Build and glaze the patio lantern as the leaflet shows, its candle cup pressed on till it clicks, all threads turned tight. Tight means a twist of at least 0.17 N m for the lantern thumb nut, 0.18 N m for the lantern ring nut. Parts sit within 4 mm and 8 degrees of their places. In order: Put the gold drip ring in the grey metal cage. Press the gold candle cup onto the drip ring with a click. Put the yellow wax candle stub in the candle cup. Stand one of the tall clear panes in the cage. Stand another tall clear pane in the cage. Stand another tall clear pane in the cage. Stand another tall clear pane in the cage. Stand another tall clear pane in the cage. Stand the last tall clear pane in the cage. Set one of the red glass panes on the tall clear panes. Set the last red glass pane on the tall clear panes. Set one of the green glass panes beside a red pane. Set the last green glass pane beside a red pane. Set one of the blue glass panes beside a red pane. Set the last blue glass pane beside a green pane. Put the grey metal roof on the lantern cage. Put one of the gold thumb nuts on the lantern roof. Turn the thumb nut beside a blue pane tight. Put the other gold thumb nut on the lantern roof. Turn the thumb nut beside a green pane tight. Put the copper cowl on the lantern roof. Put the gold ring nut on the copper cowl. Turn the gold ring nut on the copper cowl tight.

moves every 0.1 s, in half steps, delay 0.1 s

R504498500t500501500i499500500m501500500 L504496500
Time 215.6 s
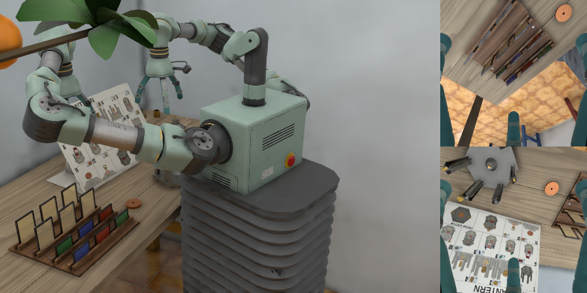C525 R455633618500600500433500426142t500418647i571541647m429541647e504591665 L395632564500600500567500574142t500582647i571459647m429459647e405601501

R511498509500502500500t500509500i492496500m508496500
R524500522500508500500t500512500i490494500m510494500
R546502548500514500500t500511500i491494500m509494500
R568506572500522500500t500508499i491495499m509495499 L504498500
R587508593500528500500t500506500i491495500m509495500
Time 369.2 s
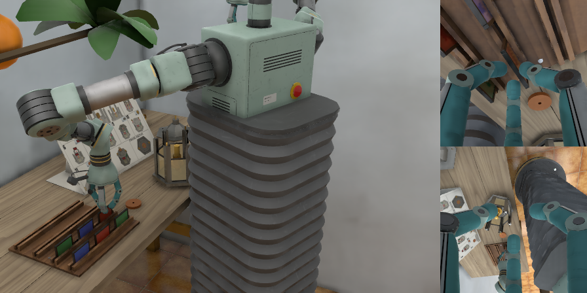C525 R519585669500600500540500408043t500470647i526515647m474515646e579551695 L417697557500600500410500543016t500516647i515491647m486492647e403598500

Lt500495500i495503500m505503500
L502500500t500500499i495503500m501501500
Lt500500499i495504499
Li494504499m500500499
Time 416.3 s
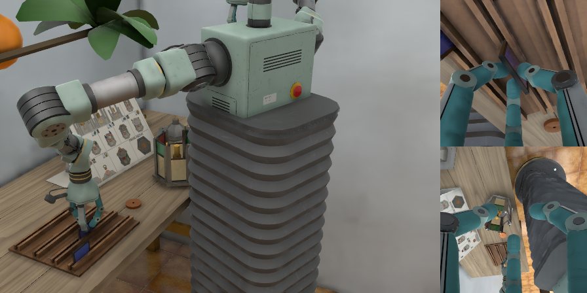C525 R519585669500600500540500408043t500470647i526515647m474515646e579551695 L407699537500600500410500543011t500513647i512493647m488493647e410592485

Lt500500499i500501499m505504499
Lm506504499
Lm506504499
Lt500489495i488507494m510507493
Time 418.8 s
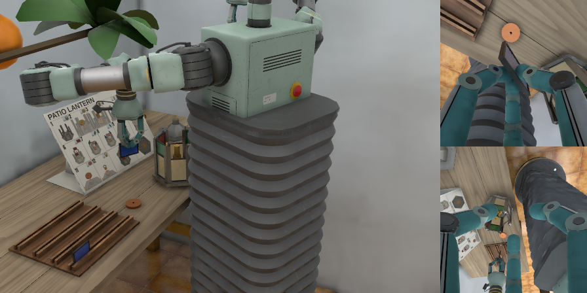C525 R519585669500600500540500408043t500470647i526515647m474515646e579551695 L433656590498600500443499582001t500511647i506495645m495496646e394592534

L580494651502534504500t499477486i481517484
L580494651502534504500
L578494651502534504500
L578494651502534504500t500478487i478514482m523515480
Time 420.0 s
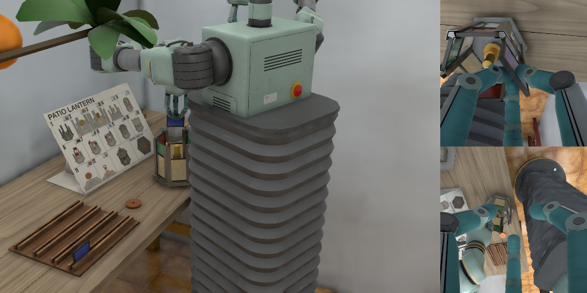C525 R519585670500600500540500408043t500470647i526515647m474515646e579551695 L463659649493600501485497599001t500511646i506495645m495495646e418592599

hold
hold
hold
hold
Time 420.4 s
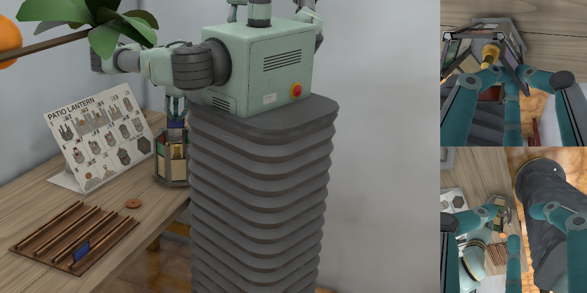C525 R519585670500600500540500408043t500470647i526515647m474515646e579551695 L463660650493600502485497599001t500511646i506495645m495495646e418593599

hold
L497498494
hold
L497498494
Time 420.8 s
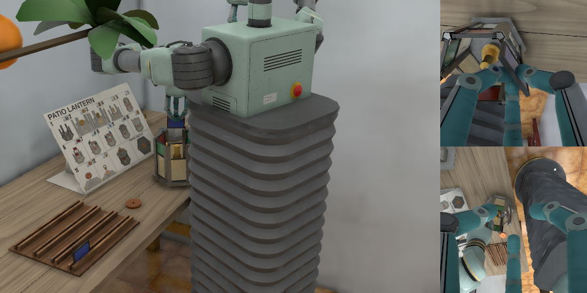C525 R519585670500600500540500408043t500470647i526515647m474515646e579551695 L463660650493600502485497599001t500511646i506495645m495495646e418593599

hold
hold
L500496496
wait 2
L500502496
L500506496
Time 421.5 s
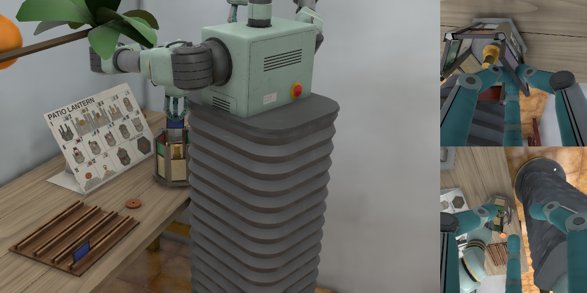C525 R519585670500600500540500408043t500470647i526515647m474515646e579551695 L463660649493600502485497599001t500511646i506495645m495495646e418593599

L502512496498500500500
L504512496
L506510498
L504508496500500498500
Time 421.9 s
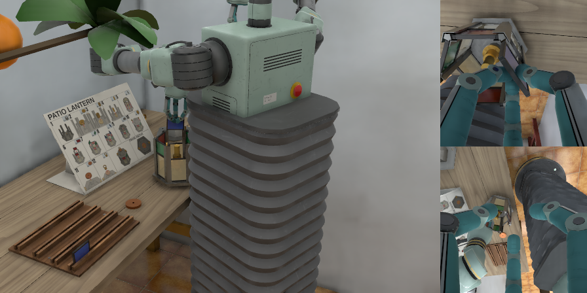C525 R519585670500600500540500408043t500470647i526515647m474515646e579551695 L463661649493600501485497599001t500511646i506495645m495495646e418594599

L500508496502500496500
L496508496503500492500
L494510496503500490500
L494510496503500488500
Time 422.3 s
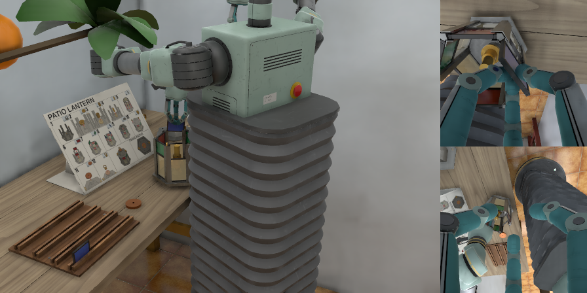C525 R519585670500600500540500408043t500470647i526515647m474515646e579551695 L463663649494600502485497599001t500511646i506495645m495495646e418595598

L496508496
hold
hold
hold
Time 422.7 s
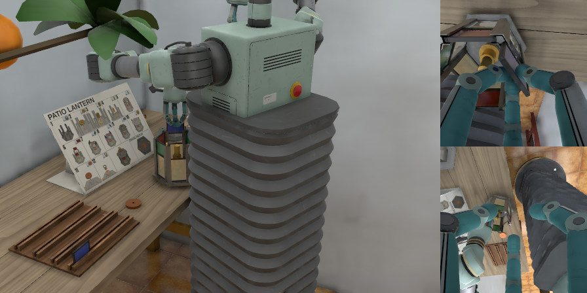C525 R519585670500600500540500408043t500470647i526515647m474515646e580551695 L463665649499600503485497599001t500511646i506495645m495495646e416598596

L500512496
L500526496
L500542496
L500548496
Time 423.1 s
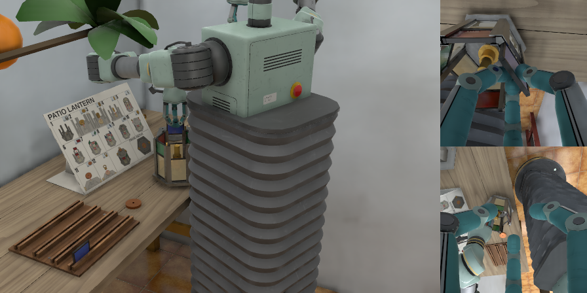C525 R519585670500600500540500408043t500470647i526515647m474515646e580551695 L463666649499600503485497599001t500511646i506495645m495495646e416599596

L500542496
L502532496t500483491i483511487m518512486
L502518496t500494497i494504496m506505496
L502510496t500501500i501500500m499500500
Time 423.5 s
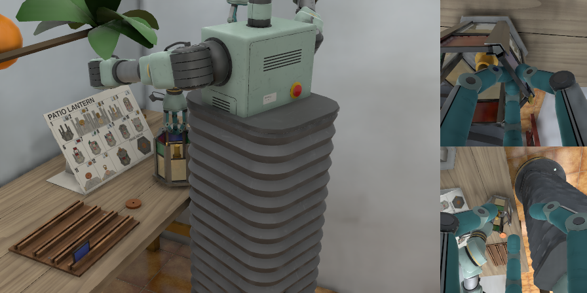C525 R519585670500600500540500408043t500470647i526515647m474515646e580551695 L463673649499600503485497599001t500511647i506495645m495495646e417603595

Lt500502500i502499500m498499500
Lt500503500i502499500m497499500
Lt500503500i503498500m496498500
Lt500505499i505498500m493497500
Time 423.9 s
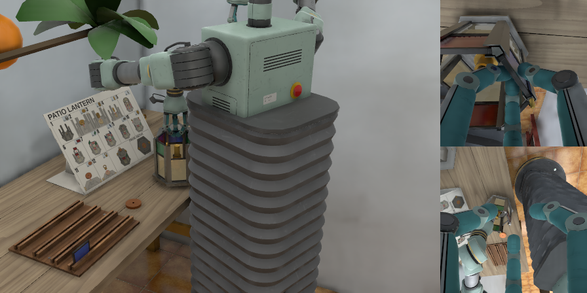C525 R519585670500600500540500408043t500470647i526515647m474515646e580551695 L463675649499600503485497599007t500515647i508494645m493494646e417604595

Lt500503499i506498501
Lt500501499m495498500
L498494496t500502500i506497501m494498500
L497478494496498500500
